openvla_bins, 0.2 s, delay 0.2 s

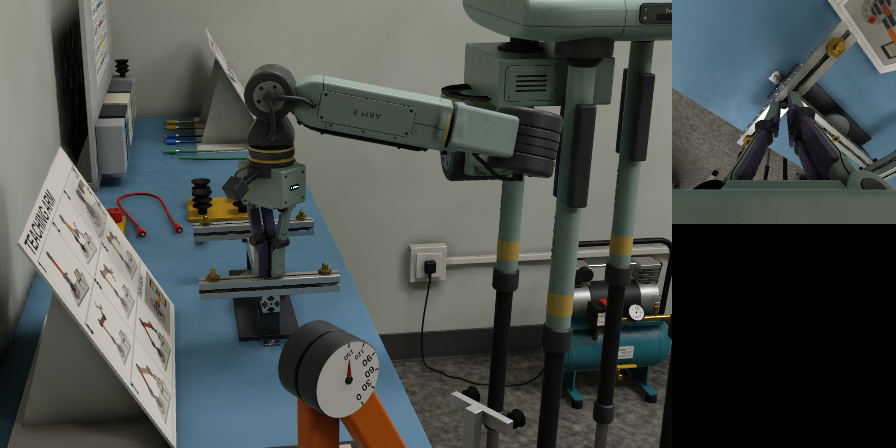R -90 55 1378, -1 95 31, -77 -21 60, 9. Base. Camera 1452, 1 -95 -32

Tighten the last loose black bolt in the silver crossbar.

129 129 126 127 213 156 0 128 128 128
